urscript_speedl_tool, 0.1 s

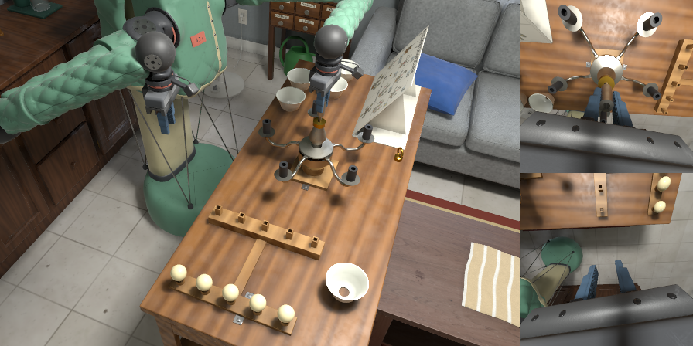R -226 749 900, 0 100 0, -20 0 -98, 32. L 193 823 1081, 0 100 0, -52 0 -85, 20. Camera 1101, 1 72 70, 100 -1 0

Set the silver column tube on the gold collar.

speedl(in_tool([0.000, 0.000, 0.000, 0.00, 0.00, 0.00]), a=5) # right
rq_move(181) # right
speedl(in_tool([-0.001, 0.000, 0.071, 0.00, 0.00, 0.00]), a=5) # left
rq_move(255) # left
